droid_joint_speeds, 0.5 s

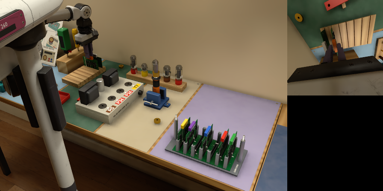R joints -46 96 98 76 82 83 79, 843 92 100, 0 0 -100, -95 31 0, 15. Torso joints 645. Base. Camera -398 -576 751, 80 25 -55, 27 -96 -4

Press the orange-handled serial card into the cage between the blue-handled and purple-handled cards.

[0.02, -0.04, 0.03, -0.03, 0.02, -0.03, 0.01, 1.00, 0.000, 0.000, 0.000, 0.000]
